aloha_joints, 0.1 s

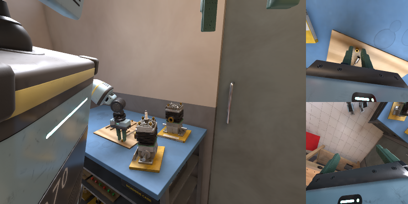R joints 143 19 -77 85 -53 115 -102, 358 -75 533, 0 0 -100, 0 100 0, 110. L joints 78 118 -105 126 75 -51 69, 145 542 31, -1 0 -100, -84 54 1, 25. Torso joints 486. Base. Camera 236 -255 489, 12 95 -30, 99 -14 -4
[1.359, 2.054, -1.839, 2.199, 1.311, -0.897, 1.208, 0.23, 2.501, 0.336, -1.343, 1.476, -0.920, 2.014, -1.773, 1.00, 0.486, 0.000, 0.000, 0.000]

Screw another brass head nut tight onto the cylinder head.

[1.373, 2.043, -1.863, 2.191, 1.296, -0.891, 1.216, 0.23, 2.500, 0.336, -1.344, 1.477, -0.920, 2.014, -1.774, 1.00, 0.486, 0.000, 0.000, 0.000]
